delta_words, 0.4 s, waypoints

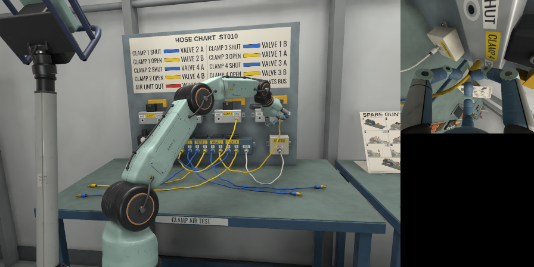R 361 206 1291, 51 62 59, 68 -71 16, 18, tips 0 -18 133, 14 8 132, -14 10 132. Base. Camera 463, -1 19 98, 100 4 0

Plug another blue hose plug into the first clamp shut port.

R left 14 up 49 near 51 tipnear 2 ccw 6 tipleft 1 open 7t500498500i503503501m496499500
